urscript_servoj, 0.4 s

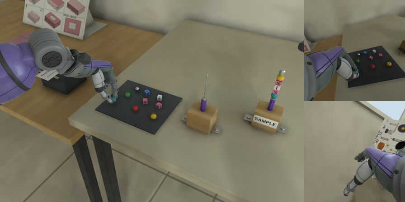R joints 50 40 33 137 47 -73 109, 488 -339 334, 78 61 12, 62 -78 -10, 96, tips 15 -12 123, 21 106 124, 4 106 125, -13 107 122. L joints 97 34 -59 88 57 -68 51, 640 84 34, -5 -33 -94, -100 3 4, 2, tips 15 -33 124, 16 -57 126, 6 -44 69, -10 -40 61. Torso joints 380. Camera 130 -214 500, 72 26 -64, 32 -95 -3
servoj([0.8786, 0.6914, 0.5819, 2.3908, 0.8255, -1.2713, 1.8997]) # right
rq_move(0) # right
set_thumb([0.015, -0.012, 0.123]) # right
set_index([0.021, 0.106, 0.124]) # right
set_middle([0.004, 0.106, 0.125]) # right
set_ring([-0.013, 0.107, 0.122]) # right
servoj([1.6909, 0.6016, -1.0322, 1.5397, 0.9977, -1.1938, 0.8969]) # left
rq_move(249) # left
set_thumb([0.015, -0.033, 0.124]) # left
set_index([0.016, -0.057, 0.126]) # left
set_middle([0.006, -0.044, 0.069]) # left
set_ring([-0.010, -0.040, 0.061]) # left
set_torso([0.380])

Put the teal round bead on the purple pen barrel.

servoj([1.8203, 0.4885, -1.0111, 1.5145, 1.0105, -1.3383, 0.9595]) # left
rq_move(255) # left
set_thumb([0.016, -0.037, 0.123]) # left
set_index([0.017, -0.052, 0.125]) # left
set_middle([0.006, -0.043, 0.069]) # left
